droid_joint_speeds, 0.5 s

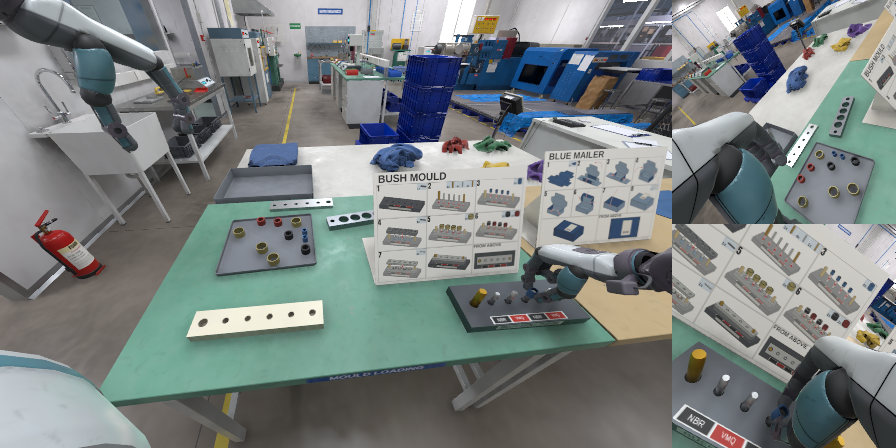R joints 107 67 -84 116 69 -52 24, 700 -253 922, 0 0 -100, 87 50 0, 2, tips 22 42 153, 24 75 154, 9 55 79. L joints 15 80 63 128 92 -103 29, 448 488 1254, 0 -1 -100, -100 0 0, 75, tips 22 -10 153, 30 -106 155, 6 -105 154. Torso joints 413. Base. Head 26 39. Camera 221 37 1375, 70 33 -64, 43 -90 0

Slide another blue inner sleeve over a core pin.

[-0.06, -0.01, -0.01, -0.02, -0.06, 0.05, 0.01, 1.00, 0.000, 0.000, 0.000, 0.000, 0.000, 0.000, 0.000, 0.000, 0.000, 0.00, 0.00, 0.00, 0.00, 0.00, 0.00, 0.00, 0.37, 0.000, 0.000, 0.000, 0.000, 0.000, 0.000, 0.000, 0.000, 0.000, 0.000, 0.000, 0.000, 0.000, 0.00, 0.00]
